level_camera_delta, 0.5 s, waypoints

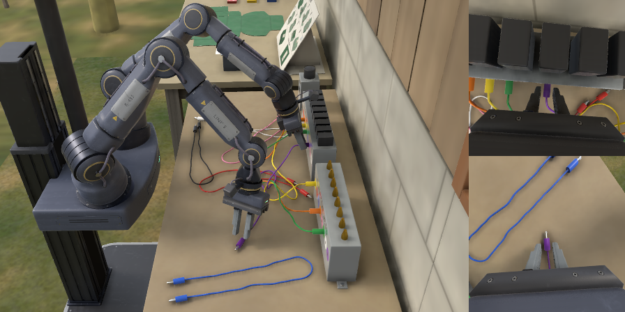R -21 900 895, -17 94 -30, -87 0 49, 22. L 178 864 1245, 36 93 -1, -3 -1 -100, 24. Base. Camera 1741, -3 59 81, 100 4 0

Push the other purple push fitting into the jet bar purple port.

R500525500500499500478 L497487501501500500504 B500500500
